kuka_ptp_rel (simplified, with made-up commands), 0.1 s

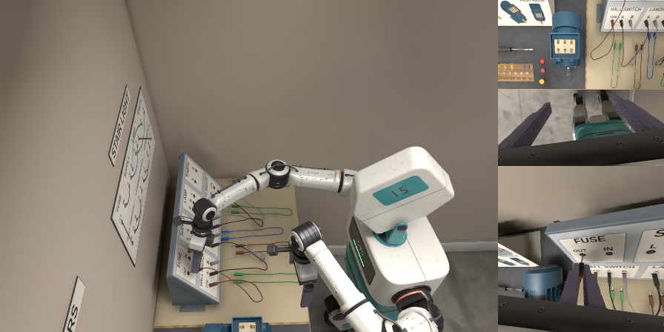R joints 94 21 -86 51 97 -76 51, 677 -130 1033, 24 28 -93, -33 -88 -35, 10. L joints 138 23 -100 93 -45 98 -111, 365 74 1229, 0 0 -100, 0 -100 0, 128. Torso joints 388. Base. Camera 580 608 2427, -9 -64 -76, -99 17 -2

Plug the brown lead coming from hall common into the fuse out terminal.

R: PTP_REL {A1 -0.27, A2 -1.01, A3 0.14, A4 -2.19, A5 0.03, A6 0.03, A7 -1.25}
R: GRIP(0.0)
